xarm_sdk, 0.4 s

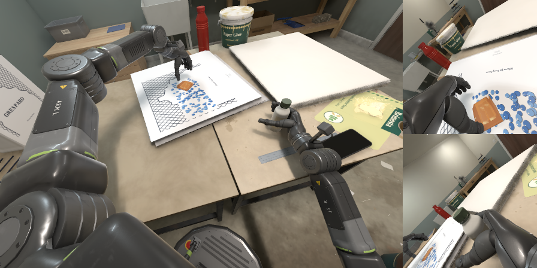R 608 69 827, 17 98 -11, 98 -17 0, 88, tips 15 -5 125, 21 99 126, 4 98 126, -13 99 121, -28 99 105. L 676 501 859, 1 0 -100, -100 0 -1, 83, tips 15 2 124, 21 -96 125, 4 -96 125, -12 -96 122, -27 -95 106. Camera 158 46 1236, 48 38 -79, 51 -85 -10
right.set_servo_cartesian([608.2, 68.6, 827.4, -179.3, -83.5, 79.2])
right.set_gripper_position(781)
right.move_thumb(14.9, -4.7, 124.6)
right.move_index(21.1, 98.6, 125.8)
right.move_middle(3.8, 98.4, 125.6)
right.move_ring(-12.7, 99.0, 121.4)
right.move_little(-28.0, 98.5, 105.4)
left.set_servo_cartesian([675.6, 501.1, 859.0, -179.2, 0.1, -89.9])
left.set_gripper_position(739)
left.move_thumb(15.0, 2.4, 124.0)
left.move_index(21.2, -96.2, 124.9)
left.move_middle(4.1, -96.0, 125.2)
left.move_ring(-12.4, -96.2, 121.7)
left.move_little(-27.1, -95.0, 106.5)

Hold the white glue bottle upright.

right.set_servo_cartesian([608.5, 68.7, 827.4, -179.2, -83.5, 79.1])
right.set_gripper_position(780)
right.move_middle(3.9, 98.5, 125.6)
right.move_ring(-12.6, 99.2, 121.1)
right.move_little(-28.2, 98.6, 105.7)
left.set_servo_cartesian([675.6, 500.7, 890.2, -179.3, 0.2, -90.0])
left.set_gripper_position(743)
left.move_thumb(14.8, 3.1, 124.4)
left.move_index(21.2, -96.3, 124.9)
left.move_middle(4.1, -96.2, 125.2)
left.move_ring(-12.3, -96.0, 121.7)
left.move_little(-26.8, -94.3, 106.9)
